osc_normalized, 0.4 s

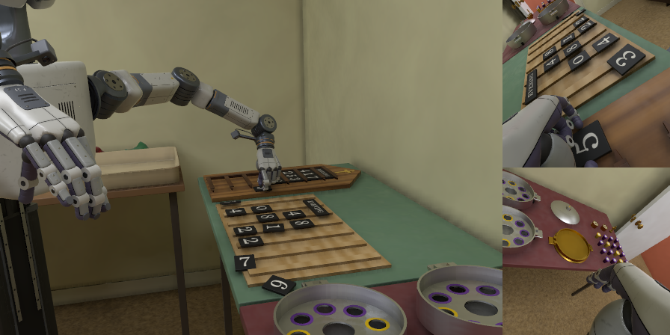R 516 -353 322, 0 0 -100, 100 0 0, 96, tips 15 -12 123, 21 106 124, 4 106 125, -13 107 122, -28 104 102. L 311 660 16, -9 -6 -99, -59 81 0, 29, tips 15 -17 107, 16 -77 108, 6 -45 64, -10 -42 57, -22 -41 52. Base. Camera 959 -744 488, -43 87 -25, 90 43 -5

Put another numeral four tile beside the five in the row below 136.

[0.000, 0.000, 0.000, 0.000, 0.000, 0.000, -1.00, 0.000, 0.000, 0.000, 0.000, 0.000, 0.000, 0.000, 0.000, 0.000, 0.000, 0.000, 0.000, 0.000, 0.000, 0.000, -0.002, 0.000, 0.153, 0.000, 0.000, 0.000, 0.25, 0.001, 0.015, 0.018, 0.000, -0.019, 0.031, 0.000, 0.006, 0.051, 0.001, 0.007, 0.041, 0.003, 0.005, 0.026, 0.000, 0.000, 0.000]
